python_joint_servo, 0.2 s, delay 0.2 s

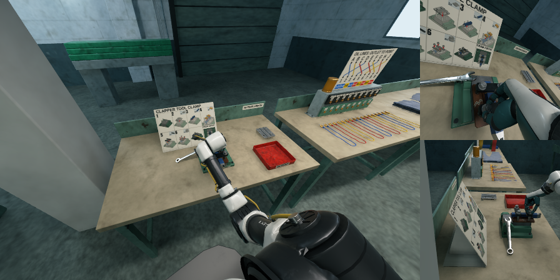R joints 20 12 95 -11 -86 49, 525 -365 988, 10 9 -99, 65 -76 0, 5, tips 15 32 124, 16 60 125, 6 44 65, -10 41 57, -21 40 52. Torso joints 456. Base. Camera 63 -50 1568, 65 -41 -65, -53 -85 0
arm.servo_j([0.353, 0.213, 1.665, -0.195, -1.498, 0.853])
arm.gripper.move(0.005)
arm.move_thumb(0.015, 0.032, 0.124)
arm.move_index(0.016, 0.060, 0.125)
arm.move_middle(0.006, 0.044, 0.065)
arm.move_ring(-0.010, 0.041, 0.057)
arm.move_little(-0.021, 0.040, 0.052)
torso.move(0.456)
base.move(0.000, 0.000, 0.000)

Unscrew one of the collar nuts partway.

arm.servo_j([0.322, 0.408, 1.732, 0.367, -1.392, -0.027])
arm.gripper.move(0.000)
arm.move_thumb(0.016, 0.046, 0.119)
arm.move_index(0.018, 0.044, 0.120)
arm.move_middle(0.006, 0.045, 0.063)
arm.move_little(-0.021, 0.041, 0.051)
